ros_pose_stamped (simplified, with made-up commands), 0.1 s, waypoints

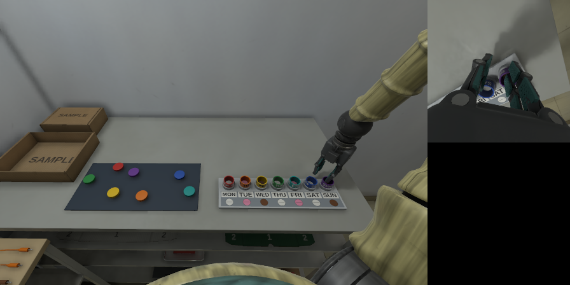R 381 -616 56, 0 1 -100, -96 -26 0, 37. Base. Head -24 42. Camera 127 -36 638, 67 -30 -67, -41 -91 0
pose: {position: {x: 0.3806, y: -0.6161, z: 0.0557}, orientation: {x: -0.795, y: 0.607, z: 0.002, w: 0.002}}
gripper: {position: 0.0369}
base: {forward: 0.0000, left: 0.0000, turn_left: 0.000}
head: {pan: -0.426, tilt: 0.738}

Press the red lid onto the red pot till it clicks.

pose: {position: {x: 0.3893, y: -0.5976, z: 0.0762}, orientation: {x: -0.794, y: 0.608, z: 0.003, w: 0.003}}
base: {forward: -0.0001, left: 0.0000, turn_left: 0.000}
head: {pan: -0.423, tilt: 0.738}
